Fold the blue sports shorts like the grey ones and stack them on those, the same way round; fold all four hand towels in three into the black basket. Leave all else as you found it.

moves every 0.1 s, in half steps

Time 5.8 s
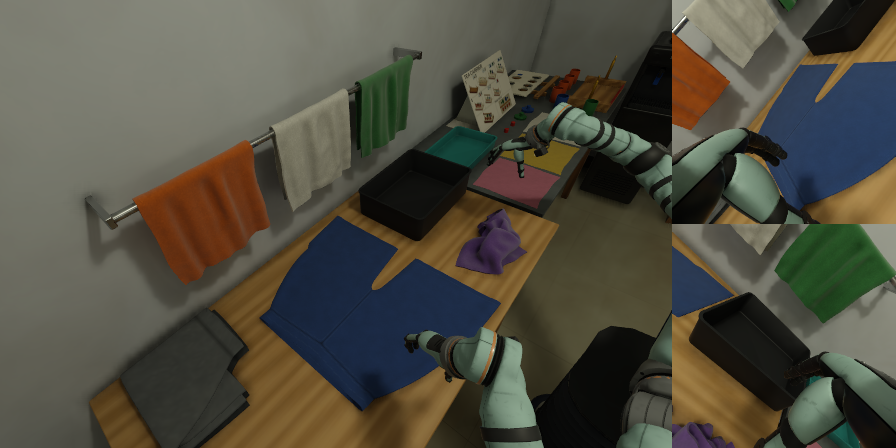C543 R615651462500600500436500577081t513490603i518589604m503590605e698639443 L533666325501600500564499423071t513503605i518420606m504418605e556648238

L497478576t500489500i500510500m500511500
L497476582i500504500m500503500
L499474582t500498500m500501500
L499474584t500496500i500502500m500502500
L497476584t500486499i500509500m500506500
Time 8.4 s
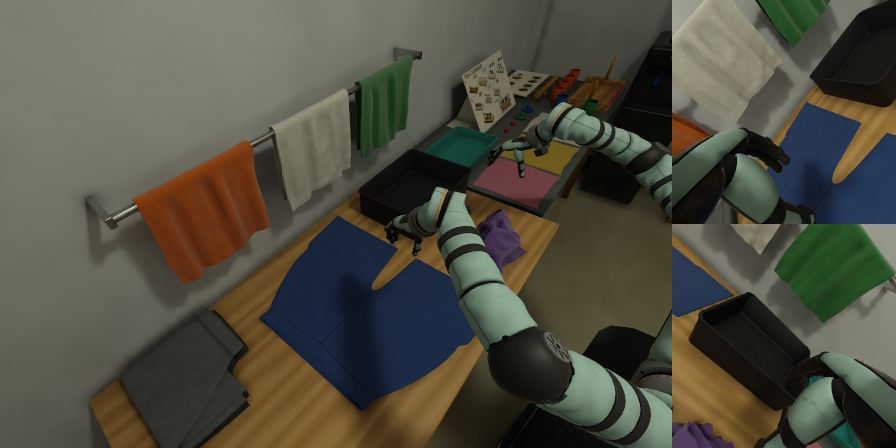C543 R616651462500600500436500576081t513490603i518589604m503590605e699638443 L529650390500600500564500423050t513492605i518429606m504429605e553609297

R500516500e497512505 L500516500e500512508
R500534502498500500500e498524510 L500534500e501522511
R499548504e497538514 L500546502499500498500e501532511
R497552503e496544515 L497552503e499534510
R499550498500500500500e496546515 L500552500e498536510
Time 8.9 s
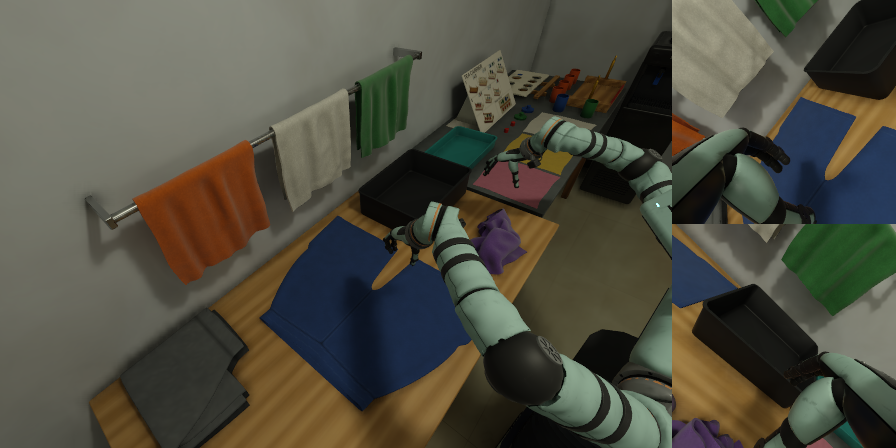C543 R615662463501600499436501577081t513490603i518589604m503590605e699646446 L529662391501600499564499423050t513492605i518429606m504429605e553615298

R503540497e494542515 L503540497e496538507
R505538497e494544515 L503536495e494542509
R503536497e492544514 L501536496e494544509
R500536498e490544514 L500538498e494546509
R500536498e490546516 L500536498e492548508
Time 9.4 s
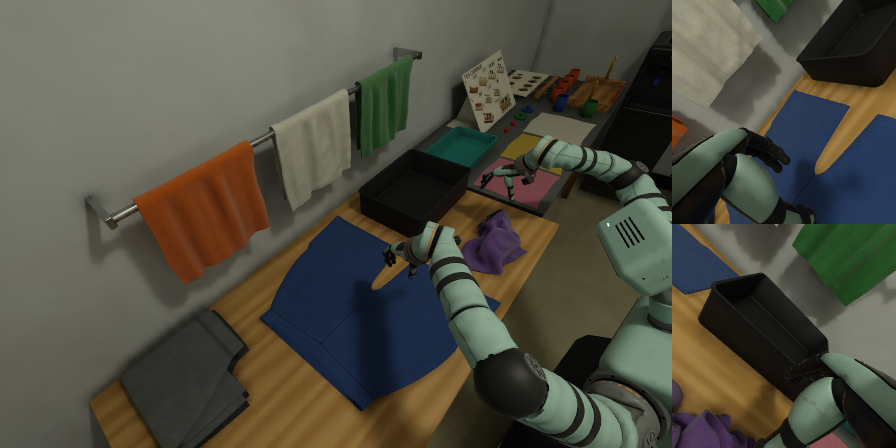C543 R615675463501600499436501577081t513490603i518589604m503590605e699658450 L529674391501600499564499423050t513492605i518429606m504429605e552627298

R502534499e492546514 L503534497e492548506
R503530495e492542514 L505530495e495546505
R505524495e490540514 L505524495e497544505
R505510495e491534512 L506512493500500502500e499540504
R504496493502500500500 L504496493501500502500e505516503
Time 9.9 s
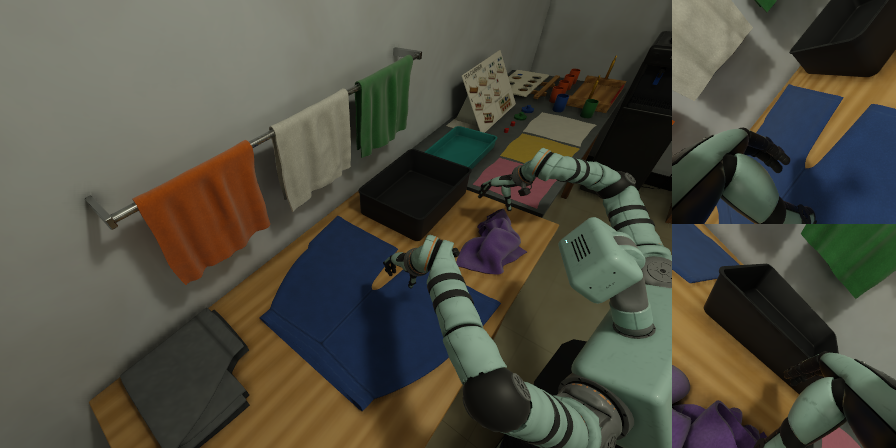C543 R615683463501600499436501577081t513490603i518589604m503590605e698669453 L529683390501600500564499423050t513492605i518429606m504429605e550639297

R503490495 Le507498504
L505492495
hold
R500504500
hold
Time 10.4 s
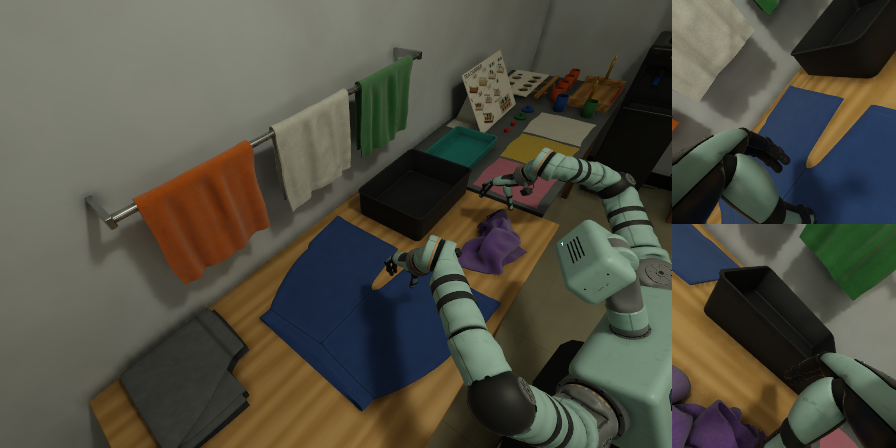C543 R616682462500600500436500577081t513490603i518589604m503590605e698669453 L530681389500600500564500423050t513492605i518429606m504429605e552639296

L497498495
L489488487502496500500
L474478473506490501500
L457470458508486502500
L445462442510484502500e496512460
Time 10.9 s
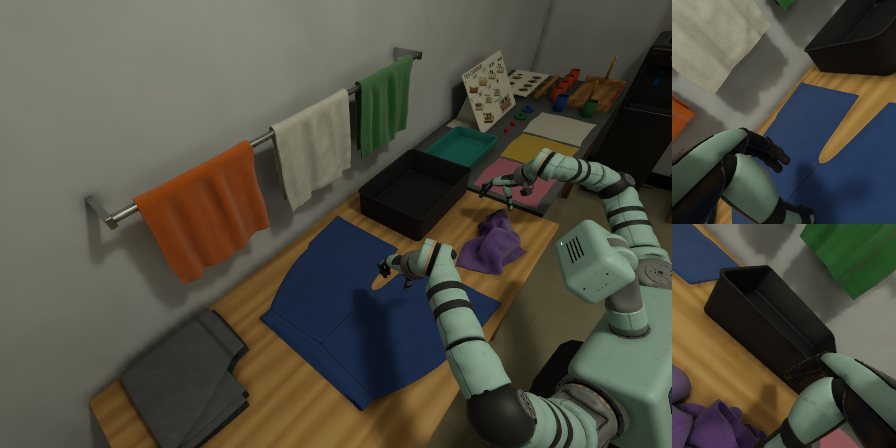C543 R616682462500600500436500577081t513490603i518589604m503590605e698669453 L524678384499600504569503428050t513492605i518429606m504429605e550641291

L435460430512480501500e494518451
L430464418513478499500e487530445
L427476413513476497500e481542446
L429492414512478493500e476552450
L435508423511480488500e471562460
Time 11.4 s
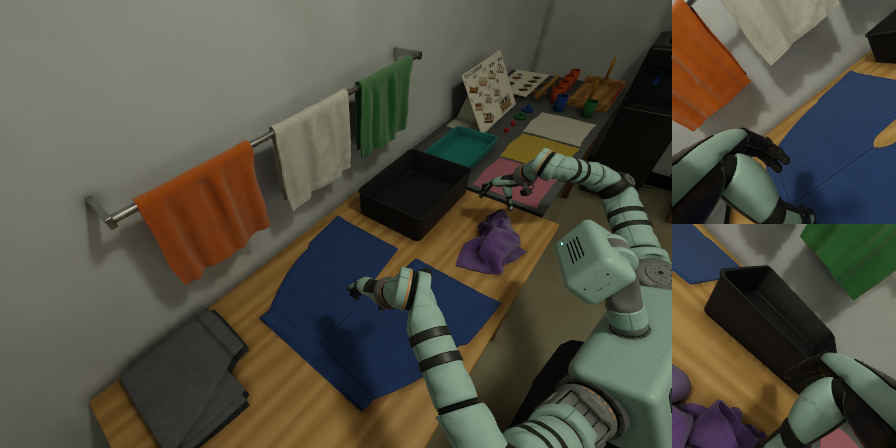C543 R616682462500600500436500577081t513490603i518589604m503590605e698669453 L504671363500599517582510443050t513492605i518429606m504429605e545652274

L445524440510484484500e465570475
L458540464508492484500e461574492
L471550493506498483500e456576511
L488552522502506484500e452574535
L506550549497512489500e451566555
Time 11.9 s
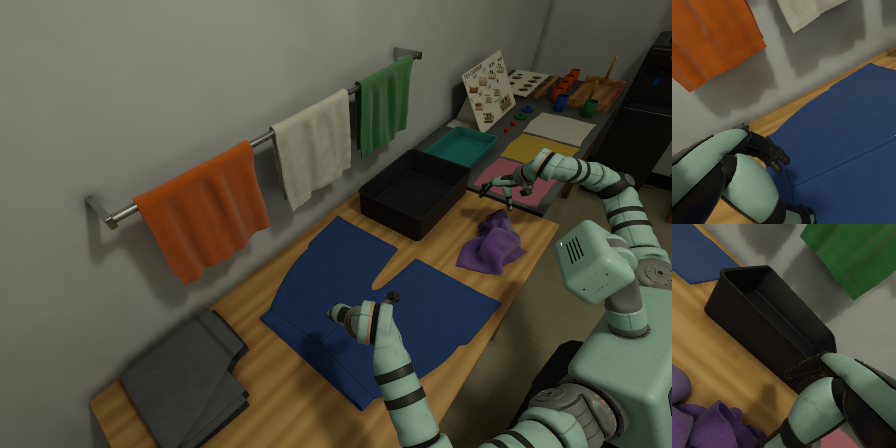C543 R616682462500600500436500577081t513490603i518589604m503590605e698669453 L493682358515596525586500448050t513492605i518429606m504429605e534672274

L524534574493518494500e453554579
L537518590492522498500e458538592
L547504597491524504500e468518601
L556490597489524510500e478502600
L561480590488522515500e489486598
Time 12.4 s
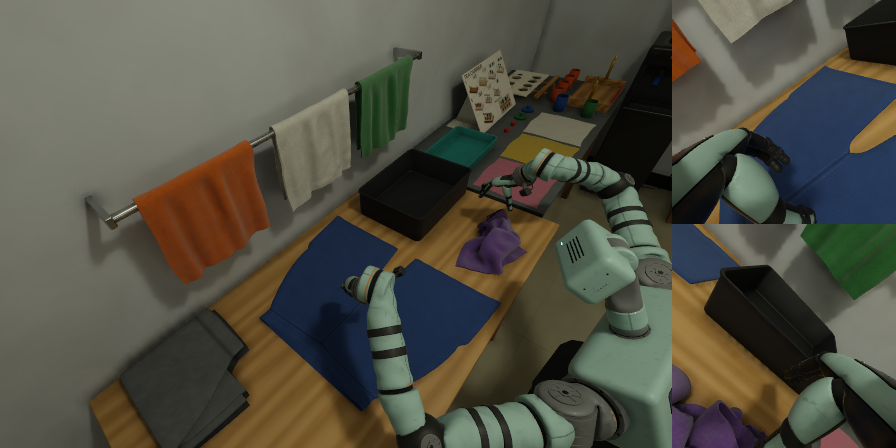C543 R616682462500600500436500577081t513490603i518589604m503590605e698669453 L504687382519597512573494432050t513492605i518429606m504429605e525679297

L563470578489520518500e498476586
L558466564491516518500e504478573
L549468550493514519500e507480562
L540472537494510515500e508482548
L530478526497508512500e508482533
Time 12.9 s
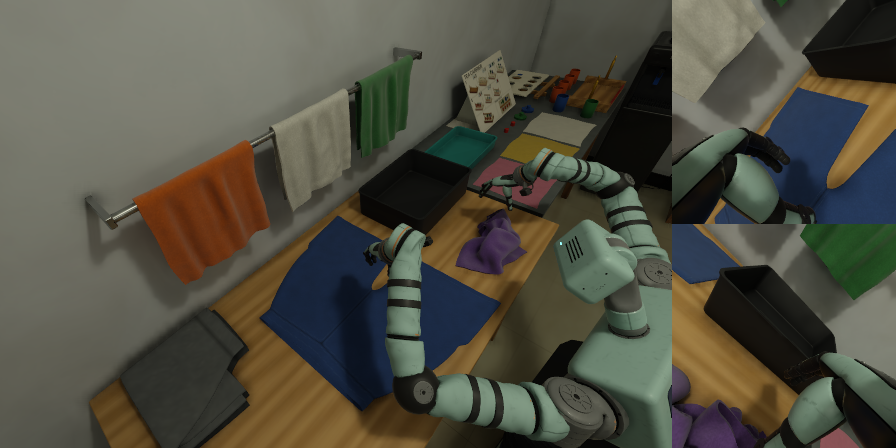C543 R616682462500600500436500577081t513490603i518589604m503590605e698669453 L517680399504600501563498422050t513492605i518429606m504429605e526672315

L519486515498504508500
L507492504
hold
hold
hold
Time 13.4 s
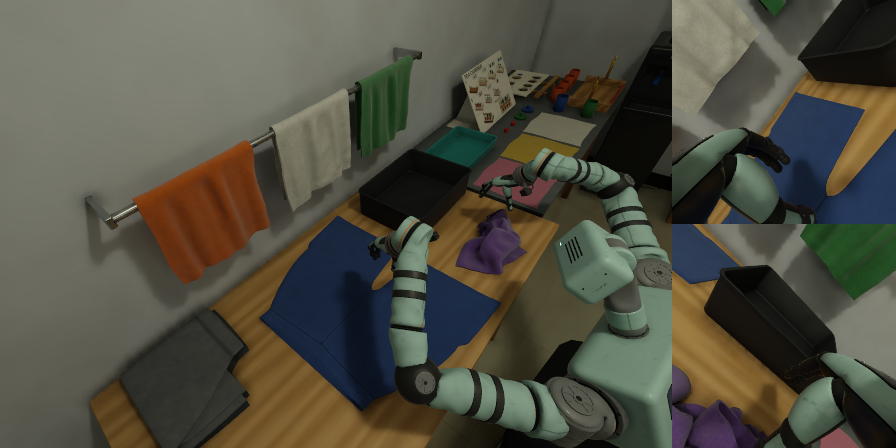C543 R616682462500600500436500577081t513490603i518589604m503590605e698669453 L519678401500600500562500421050t513492605i518429606m504429605e527670318

L502496499
B502506504
B506518512
B510532520
B513544527
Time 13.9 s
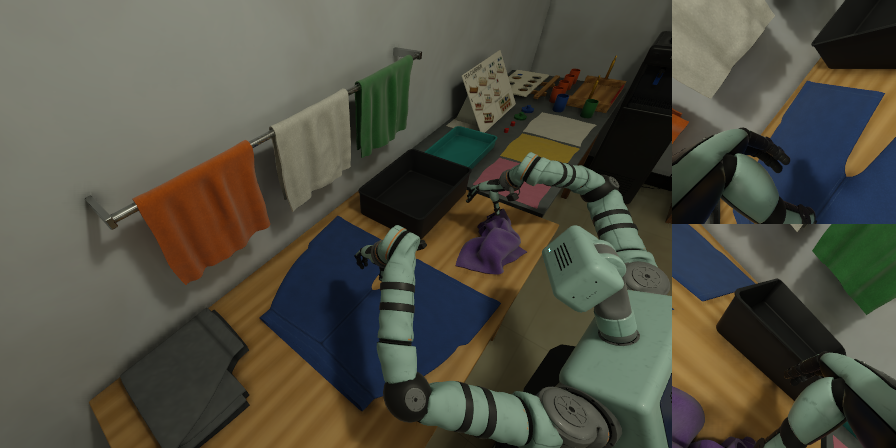C543 R600683455500600500432500574081t513490603i518589604m503590605e686669451 L506678391500600499565500424050t513492605i518429606m504429605e520670309

B515551531
B515553533
B514550531
B512542526
B509531520
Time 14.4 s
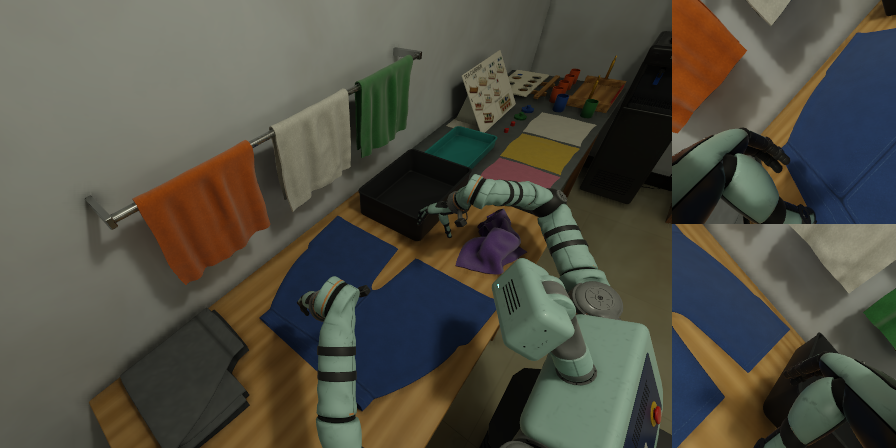C543 R558682433501600500425500566081t513490603i518589604m503590605e644669439 L472679358501600500573500432050t513492605i518429606m504429605e495670280

B505516511
B506506503
B515506500
B527512499
B537517500
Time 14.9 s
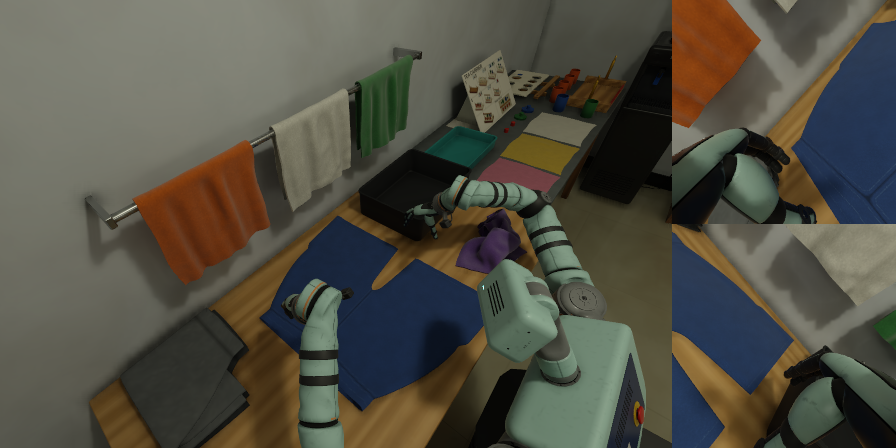C543 R547682435500600500424500565081t513490603i518589604m503590605e631669439 L462678359500600500574500433050t513492605i518429606m504429605e485670277

B543520500
B543519500
B537516499
B527512500
B514507500
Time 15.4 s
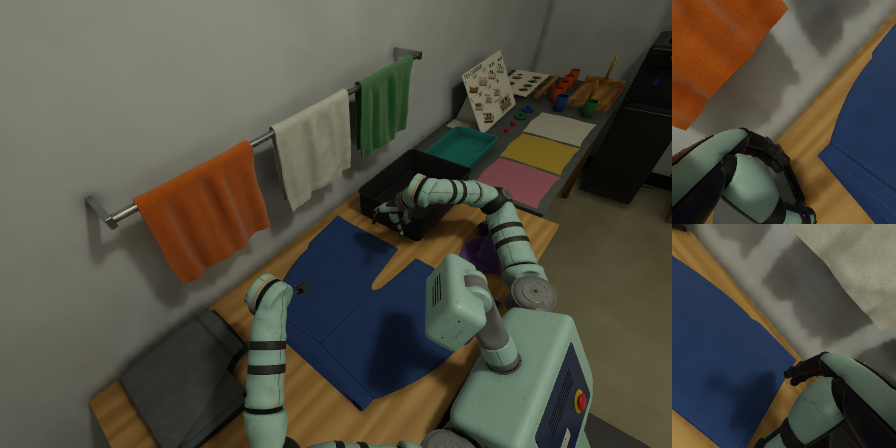C543 R526683440501600500424501565081t513490603i518589604m503590605e610669445 L441679364501600500574499433050t513492605i518429606m504429605e463670283

hold
hold
hold
hold
hold
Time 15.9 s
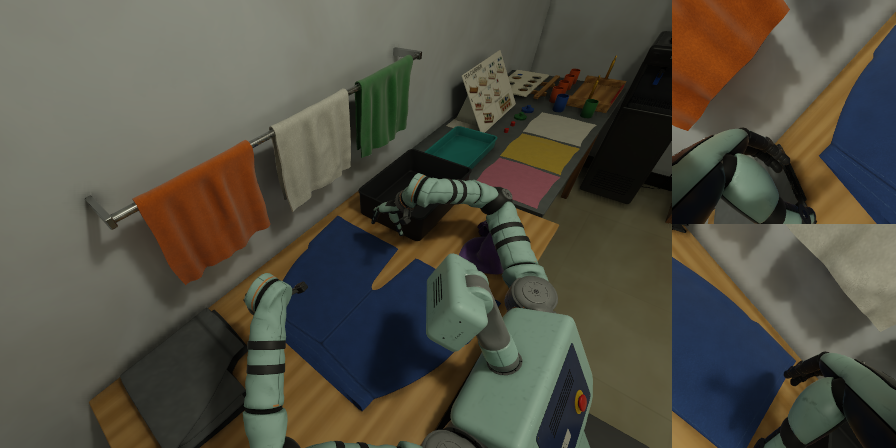C543 R525682440500600500424500565081t513490603i518589604m503590605e608669446 L441678364501600500574499433050t513492605i518429606m504429605e462670283

hold
hold
hold
hold
R492504508t500501500i500499500m500499500 L499502504
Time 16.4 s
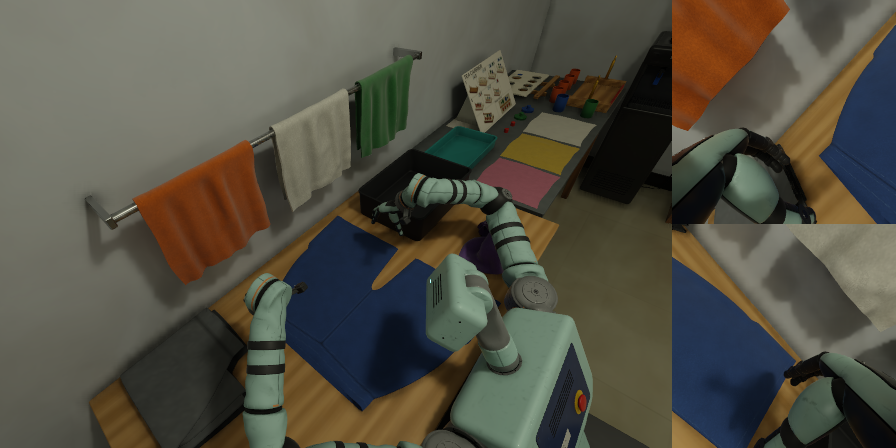C543 R525682440500600500424500565081t513490603i518589604m503590605e608669446 L441678364500600500574500433050t513492605i518429606m504429605e462670283

R483506518t500506501i500494501m500493500 L498506508
R474510528t500511501i500489501m500488500 L498510514
R466512537500502500500t500515501i500486501m500488500 L497512518
R462516544t500513500i500488500m500488500 L495514519
R459518545t500504500i500498500m500499500 L495518521
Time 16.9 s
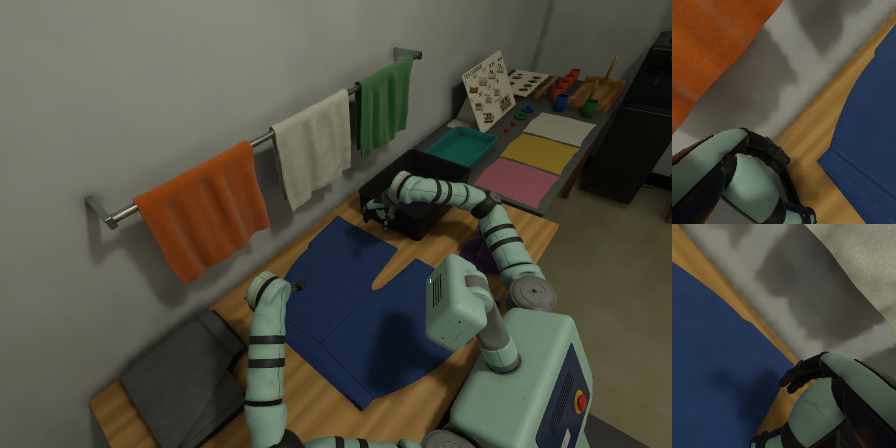C543 R516687451501600499424501565055t513506605i518573606m504574605e602673446 L439683369501600500574499433050t513492605i518429606m504429605e462672287

R459520547501502502500t500514500i500491500m500494500 L496522522
R457520547t500502500i500498500m500496500 L496522522
R457520547t500510500i500494500m500496500 L495522521
R459522547502502500500t500496500i500502500 L493526519
R459522547 L495528519
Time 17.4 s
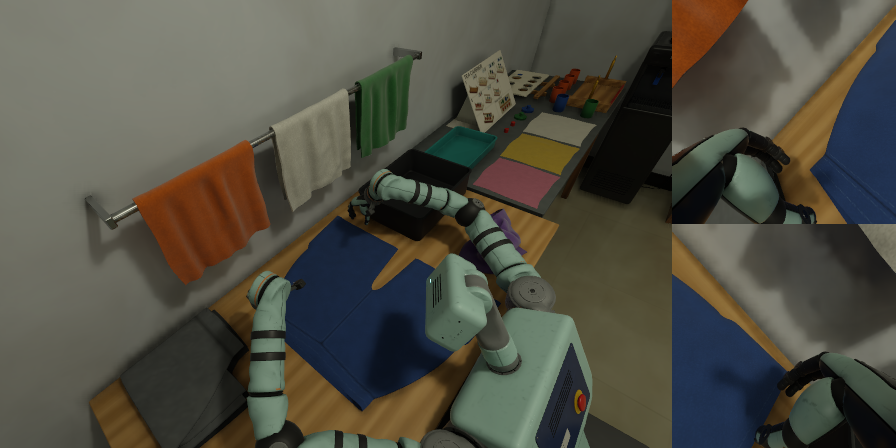C543 R504694464501600499425502567046t513512605i518569606m504571605e591678445 L437690376501600500574499433050t513492605i518429606m504429605e461675291

R459522547 L495526519
R461524548503502503500 L493528519
R461526546 L493530519
R459526545 L493532519
R459526545 L493534519
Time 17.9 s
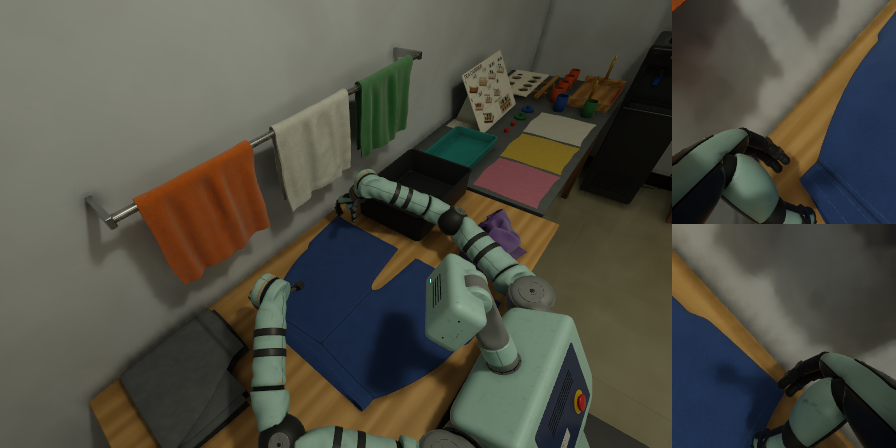C543 R492701478501600499426501567050t513508605i518571606m504571605e578682441 L435700382501600500574499433050t513492605i518429606m504429605e461680295

R464526542 L494534517
R470522538 L497532514
R477516527 L498524510
R485510517 L497516505
R496504507 L499506504
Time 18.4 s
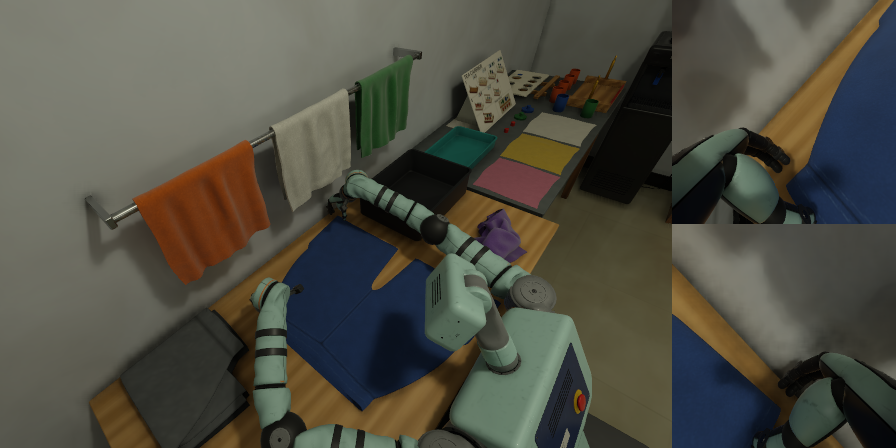C543 R485707487500600499426501567050t513508605i518571606m504571605e562680431 L433707385501600500574499433050t513492605i518429606m504429605e461685298

hold
L504496499
hold
R506498493500500500500
hold
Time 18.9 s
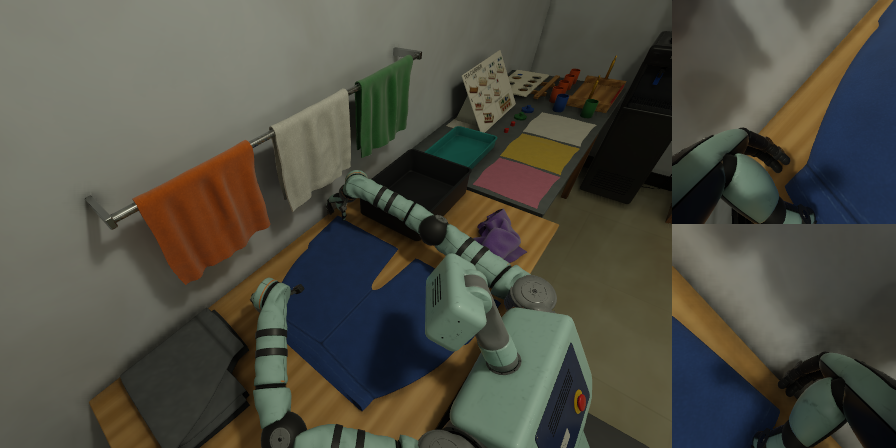C543 R484707487500600500426500567050t513508605i518571606m504571605e561679430 L433708385500600500574500433050t513492605i518429606m504429605e461685298

L502494499
L502492499
hold
hold
hold
R508500494 L502498499
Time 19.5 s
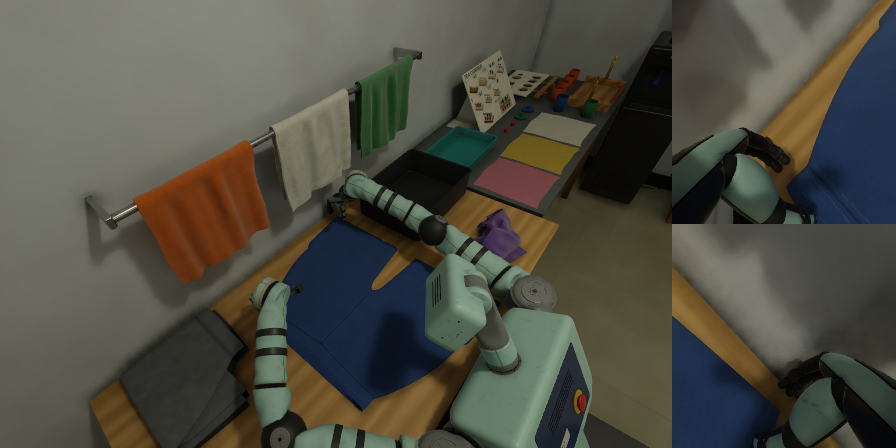C543 R484707487500600500426500567050t513508605i518571606m504571605e561679429 L433707385500600500574500433050t513492605i518429606m504429605e461685298

R508504494 L502502499
R508508492 L502506499
R508510492 L502508499
R508512492 L502512499
R510514492 L501512496
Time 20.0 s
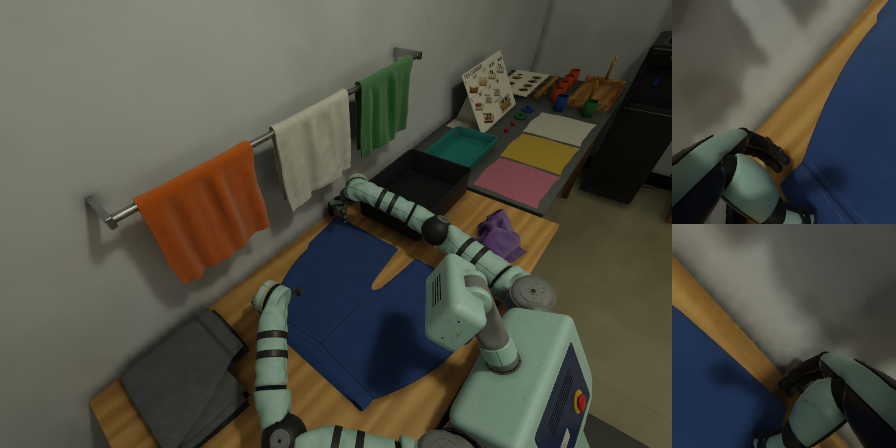C543 R485711487500600500426500567050t513508605i518571606m504571605e564682432 L433710385500600500574500433050t513492605i518429606m504429605e460686298

R508512494 L501512496
R507510496 L502510499
R506508493 L502506499
R505506495 L502504499
hold
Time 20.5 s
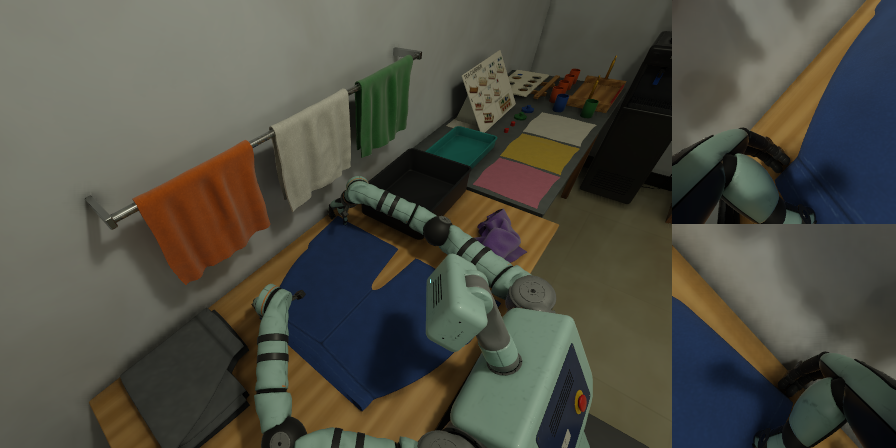C543 R485713486500600500426500567049t512509605i518571606m504571605e565685434 L433713384500600500574500433050t513492605i518429606m504429605e460688297

R505506497
Rt501498500
Rt501497500
Lt500501500
Rt501496500
hold
Rt501495500e500494500
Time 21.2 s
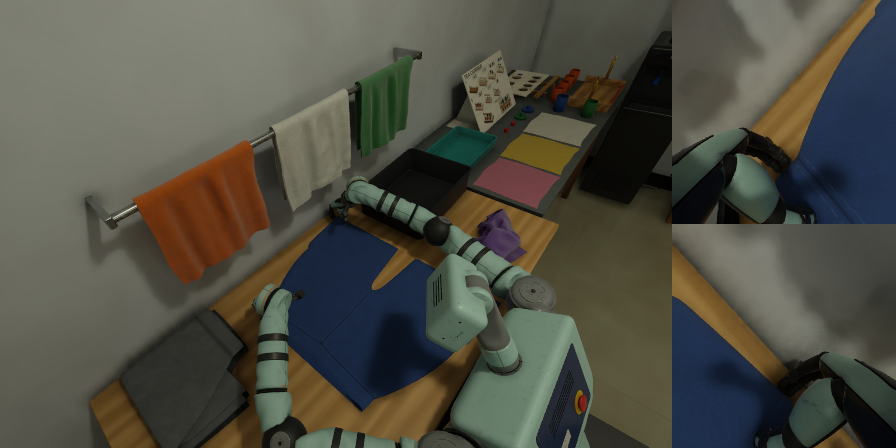C543 R485713486501600500426501567048t512510604i518571606m503571605e565685434 L433713385501600500574499433050t513492605i518429606m504429605e460688297

Re502482499
Rt501495500e500482498
Re499482498
Re497482495
Rt502496500e494484492
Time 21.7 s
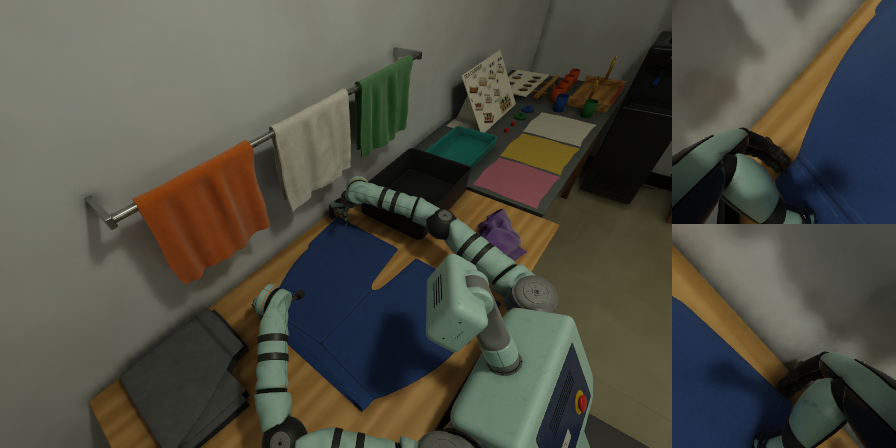C543 R485713486500600500426501567050t512508604i518571606m504571605e567678434 L433713384501600500574499433050t513492605i518429606m504429605e460688297

Ri500500499e492484492
Re490486491
Re488488489
Re487488486
Rt501497501i500500501
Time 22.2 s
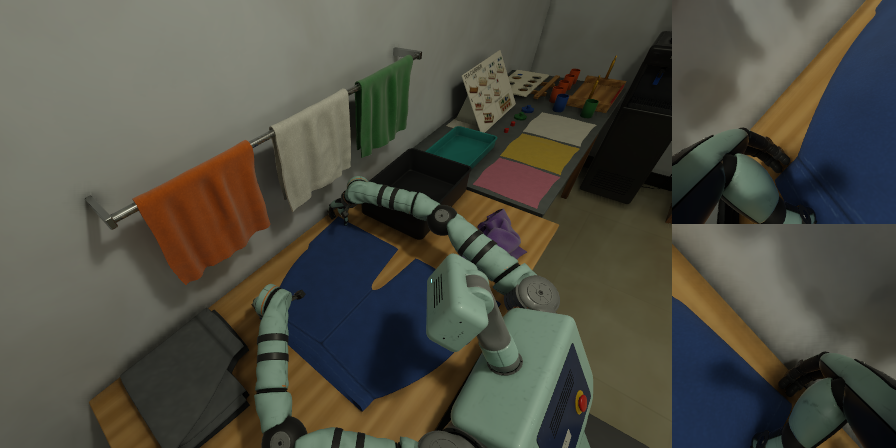C543 R485713486500600500426501567051t513507604i518571605m504571605e566671432 L433713384500600500574499433050t513492605i518429606m504429605e460688297

Rt501498501e488498491
Lt499501500
hold
hold
R505506497t500502500i500497500m500495500 L502498499t500496500i500503500m500505500
R505506495t500503500i500496500 L505498497t500495500i500504500
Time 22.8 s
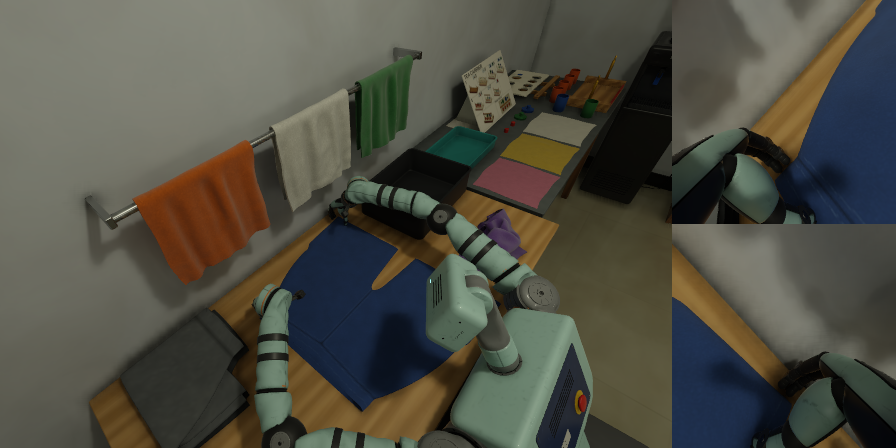C543 R486713486501600499426501567049t513508605i518570606m504570605e566669431 L433713384500600500574500433049t513491605i518430606m504430605e460688297

R505506495t500503500i500496500m500495500 L505498497i500504500m500505500
R507506496t500504500i500495500m500495500 L505500497t500496500i500505500m500505500
R507506496t500504500i500495500m500495500 Lt500496500i500505500m500505500
R505506495t500504500i500494500m500495500 L503498497t500496500i500505500m500505500
R505506495t500504500i500494500m500495500e502512507 L505498497t500496500i500506500m500505500
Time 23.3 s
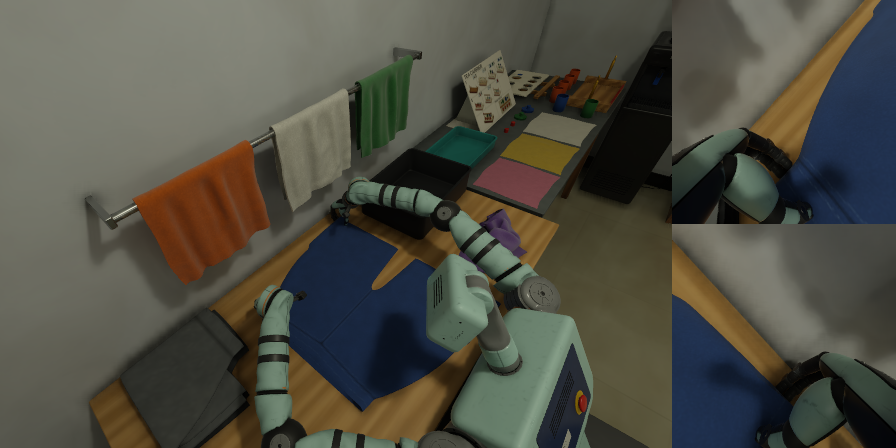C543 R487713485500600499426501567036t512514604i518563606m504562605e568667432 L434713384500600500574500433037t513487605i518437606m504438605e460688296

R507506496t500504500i500493500m500495500e504512509 L505500497t500496500i500506500m500505500
Rt500504500i500493500m500495500e501510504 L505500497t500495500i500507500m500505500
R505506497t500504500i500493499m500495500 L505498497t500495500i500507500m500506500
R505506495t500504500i500493499m500495500 L503498497t500495500i500507500m500506500
R507506496i500493500m500495500 L505500497t500495500i500507500m500506500
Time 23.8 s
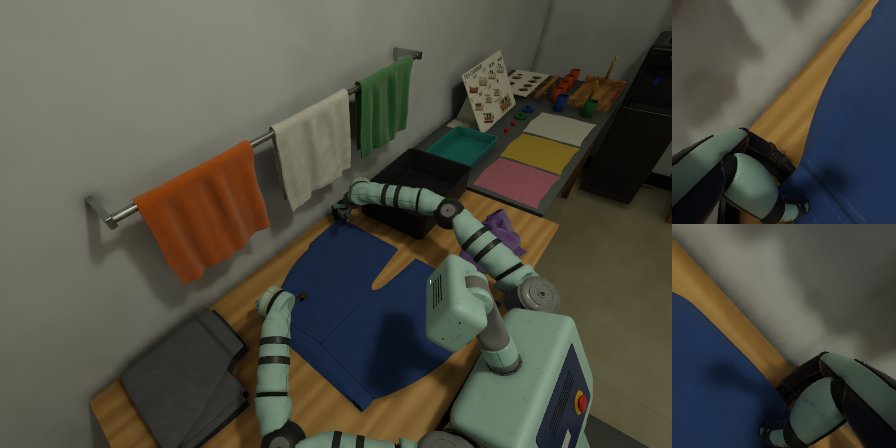C543 R488713484500600500426500567023t512519604i518553605m504554605e570666433 L435713383500600500574500433023t513481605i518446606m504446606e460688295

R507506496t500504500i500495500m500495500 Lt500494500i500508500m500506500
Ri500495500m500495500 L505500497t500494499i500508499m500506499
R505506497t500503501i500494500m500494500 L505500497t500494500i500509499m500506500
R507506496t500503501i500494500m500494500 L503500497t500494500i500508499m500506500
R507506496t500504500i500493499m500494499 L503500497t500494500i500507498m500505500
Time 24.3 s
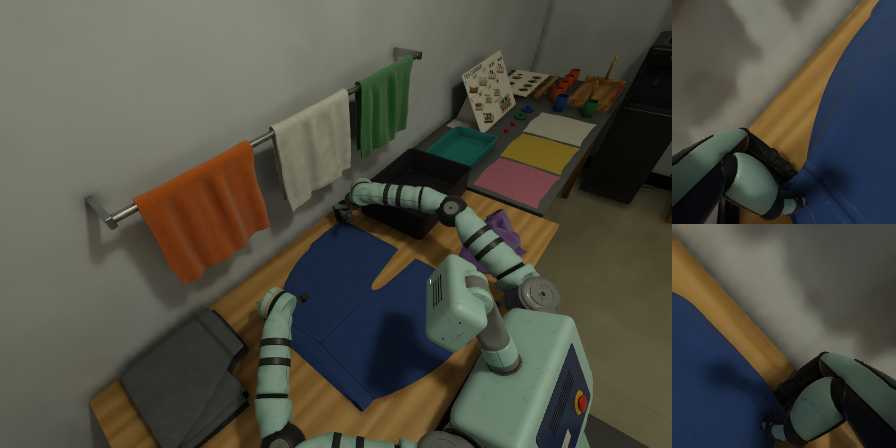C543 R489713483500600500426500567012t513523604i518548606m504548606e573665434 L436713382500600500574500433010t513476605i518455606m504454606e460688294

R505506497t500505500i500491498m500493499 L503500497t500493499i500506498m500506499
Rt500504500m500494499 L502500499t500492499m500506499
R502506499t499500500m500495500 Lt500490497i499505498m500503498
Rt500507499i499494498m500498499 Lt501479492i497513494m500507496
Rt502519494i498486494m500494496 Lt503468486i497520490m501511494
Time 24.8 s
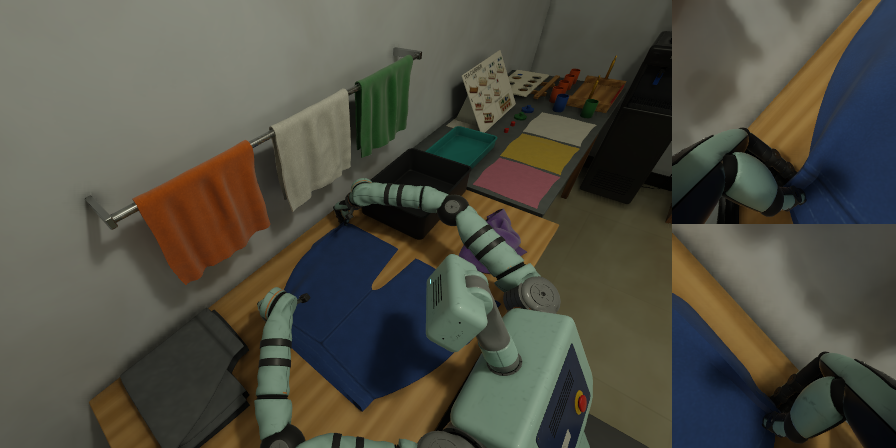C543 R489713482500600500426500567003t513526604i518542606m503541606e573664434 L436713381500600500574500433003t513473605i520458605m503458606e460688294

Rt503529488i497480490m501490494 Lt503467484i495521489m501511493
Rt504531485i498478488m501489493 Lt503467484i494519490m502511494
Rm502489494 Lt503467484i496522488m502511494
Rt504531485i498479488
hold
Ri497478488m501488493
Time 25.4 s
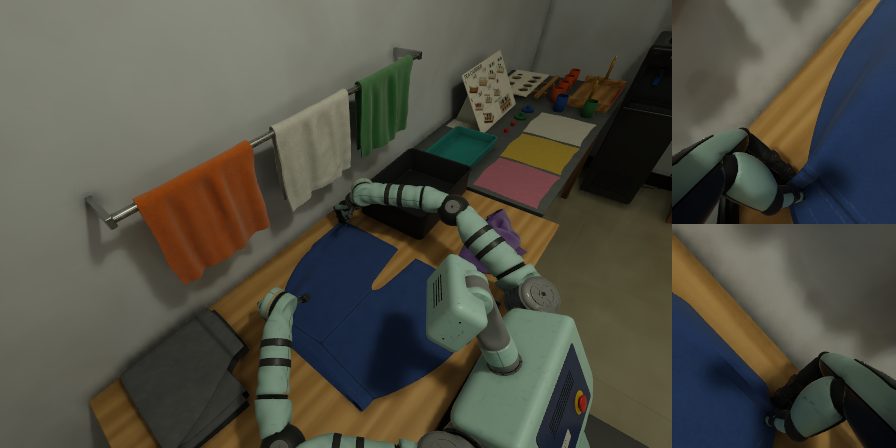C543 R489713482500600500426500567000t513528604i518541605m503541606e573664434 L437713382500600500574500433000t513472605i518458605m503460605e460687294

R502504499 L500500500
R505496497502500500500 L500494498501500502500
R508486494503500503500 L503484497
R513468489505500505500 L505474495503500505500
R517450484505500505500 L510464494507500506500
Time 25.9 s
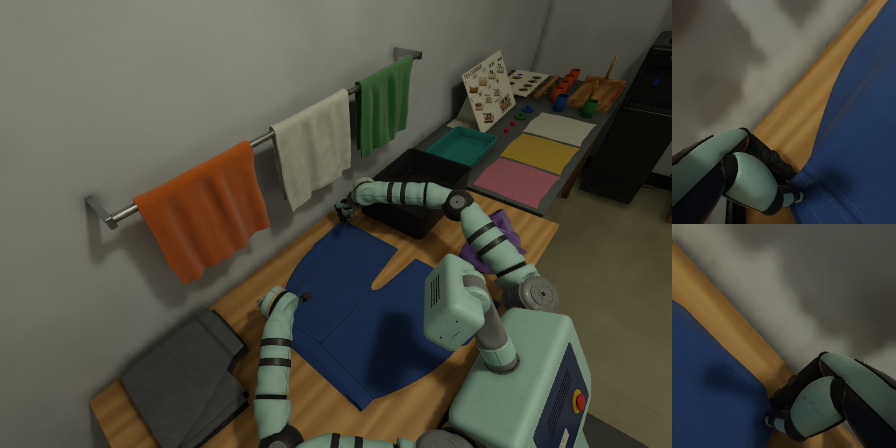C543 R491708481497600502426497567000t513528604i518540605m504541606e577660434 L437709381498600502574503433000t513472605i518458605m503460605e460686293

R521446481505500505500m500487493 L510466492507500506500
R522448479505500505500 L508472492505500505500t504467484
R522450479505500505500t504532485e528482503 L510476494505500505500
R524450477505500505500e531490508 L510478494505500505500
R525450475505500505500e531494508 L510480492505500505500
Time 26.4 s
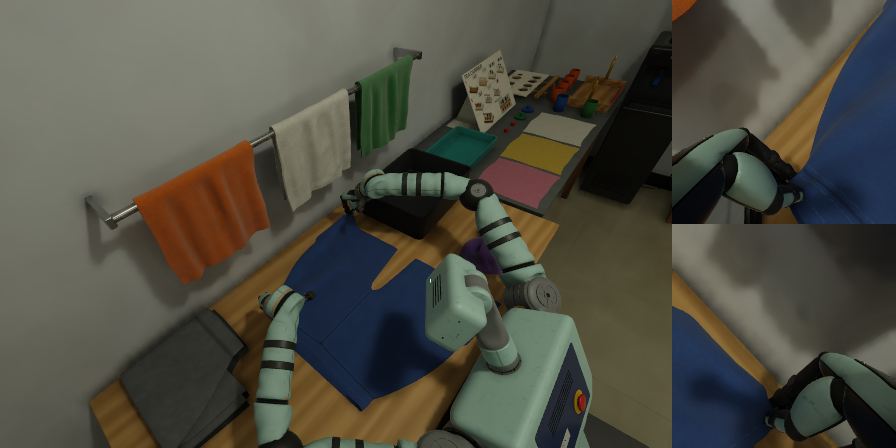C543 R496694476492599508427489567000t513528604i518540605m504541606e588652435 L439702380492599507574511433000t513472605i518458605m503460605e460684290

R527452476503500503500e529498507 L508482492503500505500
R527452474503498503500e529498507 L508482492503500505500
R530454473503498505500e531500508 L510484492505500505500
R531456469503500505500e530506510 L510486492505500503500
R531458469503500503500e526512511 L508488492503500503500
